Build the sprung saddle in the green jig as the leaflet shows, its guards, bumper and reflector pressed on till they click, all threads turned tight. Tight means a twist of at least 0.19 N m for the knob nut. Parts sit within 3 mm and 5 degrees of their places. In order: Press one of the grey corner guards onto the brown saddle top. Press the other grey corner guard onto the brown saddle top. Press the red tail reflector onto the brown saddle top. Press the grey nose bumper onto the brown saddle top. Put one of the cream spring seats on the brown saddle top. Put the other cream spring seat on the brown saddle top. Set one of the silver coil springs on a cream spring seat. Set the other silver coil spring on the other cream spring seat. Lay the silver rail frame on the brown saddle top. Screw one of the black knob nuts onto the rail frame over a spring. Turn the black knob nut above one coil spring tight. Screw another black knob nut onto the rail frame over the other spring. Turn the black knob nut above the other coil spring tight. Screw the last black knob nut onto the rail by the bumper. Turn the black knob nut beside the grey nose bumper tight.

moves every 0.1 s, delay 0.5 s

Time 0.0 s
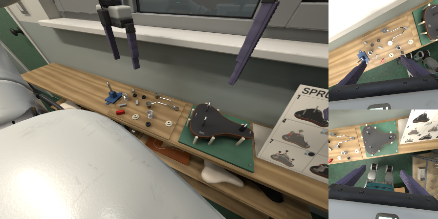C546 R544530287500600500575500434128e576477221 L456548364500600500575500433128e401499317

hold
B495500500
B482500500
B466500500
B455500500
B452500501
B457500501
B469500500
B486500499
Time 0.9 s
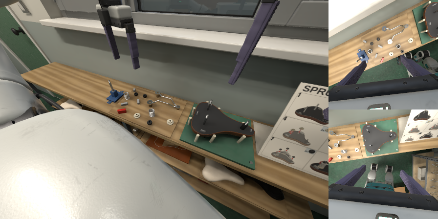C547 R544530287500600500575500433128e575477220 L456549364500600500575500433128e400499316

B498500494
B502500481
B502500466
L501499499 B501500452
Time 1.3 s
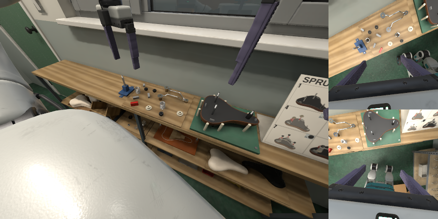C546 R544530287500600500575500434128e576477221 L456548365500600501575500433128e401499317

R501500499 B500500442
B499500435
L501499500 B499500432
B499500432
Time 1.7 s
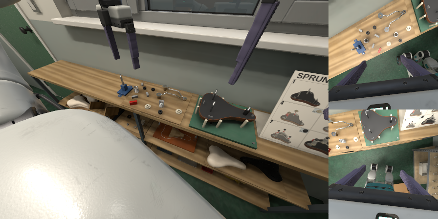C547 R544530287500600500575500433128e576477221 L456548364500600500575500433128e401499317

B500500437
B500500445
L499501500 B500500456
B500500469
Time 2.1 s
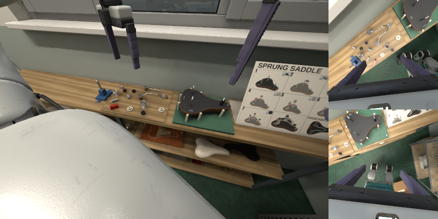C546 R544530287500600500575500433128e576477223 L457548365500600500575500433128e399499315

L499500500 B500500484
R499500501 L498500500
hold
hold
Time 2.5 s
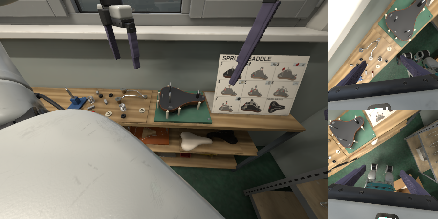C546 R544530287500600500575500433128e576477221 L456548365500600500575500433128e401499317

hold
hold
L499500500
L497500501
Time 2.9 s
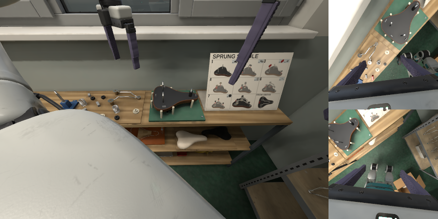C546 R544530287500600500575500433128e576477221 L456548364500600500575500433128e401499317

L494499502501500501500
L491498502e496499495
L487497503502500501500e494498493
L483497504502500501500e492499492
L479497504502500501500e491500491
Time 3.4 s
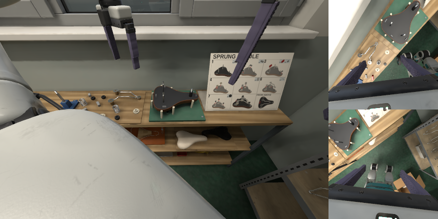C546 R544530287500600500575500433128e576477221 L455548365500600500575500433128e400500317

L476497504503499502500e490502490
L474497503503499502500e489502489
L471498502502500502500e488503488
L468500502502500502500e488503487
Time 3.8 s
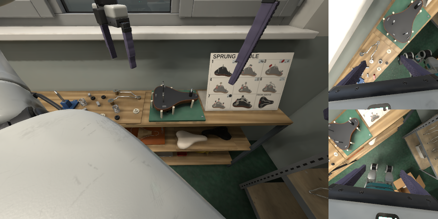C546 R544530287500600500575500434128e576477221 L450547366499600503575503433128e398499314

L467502501e487506487
L467503500501500502500
L466505499
L467507497500500502500
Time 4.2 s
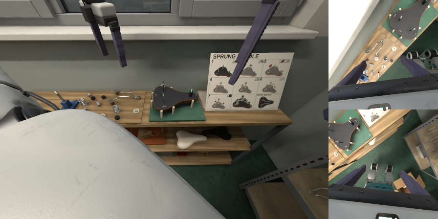C546 R544530287500600500575500433128e576477221 L440546367497600506575506434128e392501309

L468509495e487513487
L470512495499501501500e488516490
L473514495499502500500e489517491
L475516494498503500500e490518492
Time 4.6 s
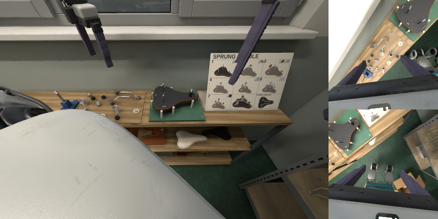C546 R544530287500600500575500433128e576477221 L425547368495600509575509434128e386505303

L478517494498503500500e491518492
L481518494498503500500e492518493
L484518494498503500500e494518496
L488518495498503500500e495518496
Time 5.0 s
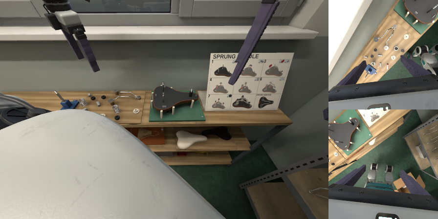C546 R544530287500600500575500433128e576477221 L411552366495600508574509433128e380512298

L491517495498504499500e496517497
L493516496498504499500e497515498
L494515497498503499500e498515500
L496513497498503499500e499511501
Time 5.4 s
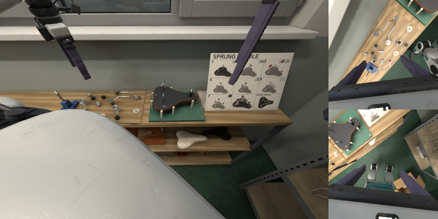C546 R544530287500600500575500433128e576477221 L402560363497600505571506430128e377520294

L498511498498503499500e499508499
L499509498499503500500e499509499
L499506499499502500500e500506501
L500504499e500504501
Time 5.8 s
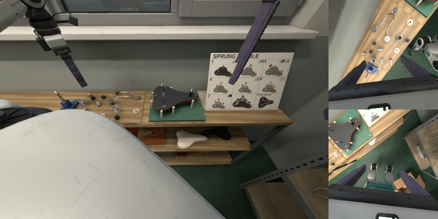C546 R544530287500600500575500434128e576477221 L398568361499600502566502425128e375527293

hold
hold
hold
L500509503500500500491e499495496
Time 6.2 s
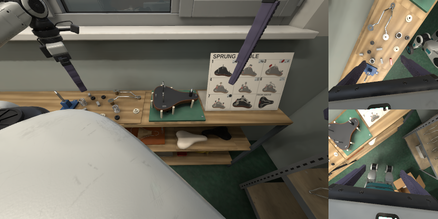C546 R544530287500600500575500433128e576477221 L397572360500600500563501422128e375530293

L500521505500501500468e499493496
L500536509e499497497
L501550513500501500460e501501503
L501556514500501500466
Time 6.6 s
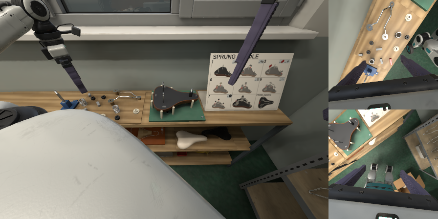C546 R544530287500600500575500433128e576477221 L397573360500600500563500422128e375531293

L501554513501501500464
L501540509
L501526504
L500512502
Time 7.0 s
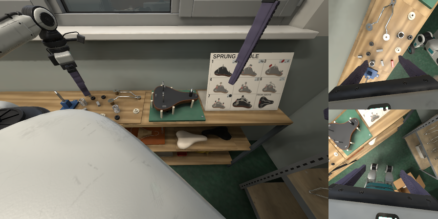C546 R544530287500600500575500434128e576477221 L397585363500600500562500422091e375530293

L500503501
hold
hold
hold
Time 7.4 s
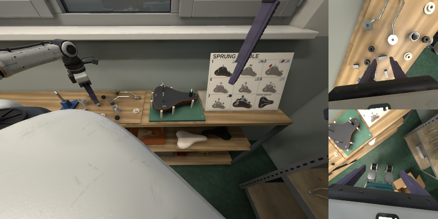C546 R544530287500600500575500433128e576477221 L398606368500600500561500421048e376530297

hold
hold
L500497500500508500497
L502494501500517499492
